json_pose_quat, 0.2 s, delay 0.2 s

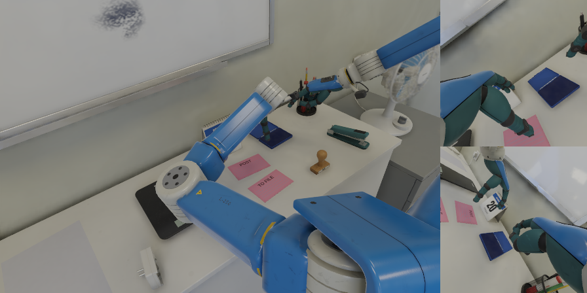R 597 -222 135, 22 17 -96, 76 59 27, 0, tips 33 78 94, 29 110 121, 6 40 64. L 628 -29 120, 5 -17 -98, -100 -7 -4, 90, tips 15 6 125, 21 -100 126, 4 -100 125. Camera 6 399 656, 71 -33 -62, -49 -87 -10
{"right": {"position": [0.597, -0.222, 0.135], "rotation": [0.062, 0.434, 0.890, 0.123], "gripper": 0.000, "thumb": [0.033, 0.078, 0.094], "index": [0.029, 0.110, 0.121], "middle": [0.006, 0.040, 0.064]}, "left": {"position": [0.628, -0.029, 0.120], "rotation": [0.045, 0.727, -0.681, 0.077], "gripper": 0.090, "thumb": [0.015, 0.006, 0.125], "index": [0.021, -0.100, 0.126], "middle": [0.004, -0.100, 0.125]}}

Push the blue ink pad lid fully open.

{"done": true}
